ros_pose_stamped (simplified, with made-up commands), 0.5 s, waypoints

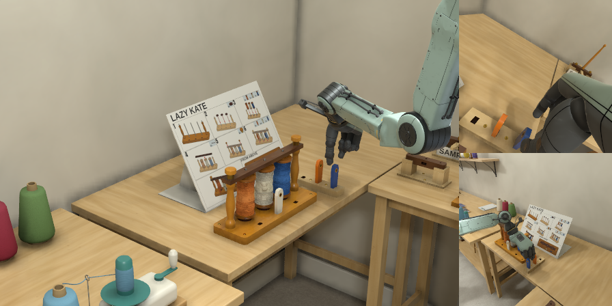R 589 -154 121, 14 4 -99, 24 -97 0, 25, tips 19 25 148, 20 87 150, 8 52 90, -13 48 80. Base. Camera -879 1332 1013, 74 -55 -39, -59 -80 1
pose: {position: {x: 0.5894, y: -0.1544, z: 0.1213}, orientation: {x: -0.990, y: -0.122, z: -0.071, w: 0.011}}
gripper: {position: 0.0250}
thumb: {thumb_x: 0.0194, thumb_y: 0.0254, thumb_z: 0.1485}
index: {index_x: 0.0197, index_y: 0.0871, index_z: 0.1504}
middle: {middle_x: 0.0084, middle_y: 0.0520, middle_z: 0.0895}
ring: {ring_x: -0.0134, ring_y: 0.0481, ring_z: 0.0797}
base: {forward: 0.0000, left: 0.0000, turn_left: 0.000}

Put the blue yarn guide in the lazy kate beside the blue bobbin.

pose: {position: {x: 0.5894, y: -0.1544, z: 0.0793}, orientation: {x: -0.989, y: -0.127, z: -0.070, w: 0.006}}
thumb: {thumb_x: 0.0195, thumb_y: 0.0257, thumb_z: 0.1485}
index: {index_x: 0.0197, index_y: 0.0861, index_z: 0.1503}
middle: {middle_x: 0.0083, middle_y: 0.0520, middle_z: 0.0890}
ring: {ring_x: -0.0134, ring_y: 0.0481, ring_z: 0.0798}
base: {forward: -0.0002, left: 0.0000, turn_left: 0.000}
